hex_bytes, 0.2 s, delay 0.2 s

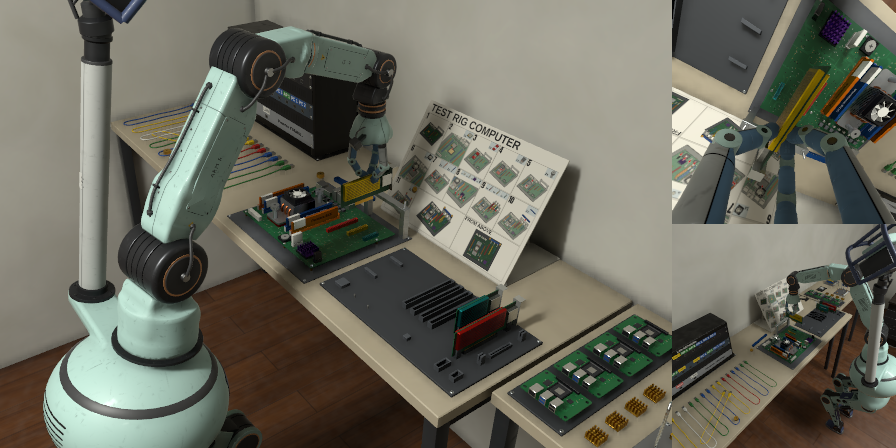R 81 724 1396, 0 100 0, -58 0 81, 5, tips 0 -14 146, 6 7 144, -5 7 143. Base. Camera 891, 0 52 85, 100 0 0

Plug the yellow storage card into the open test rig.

80081F9387DE7F7802BD2800800800800800800800800800800800800
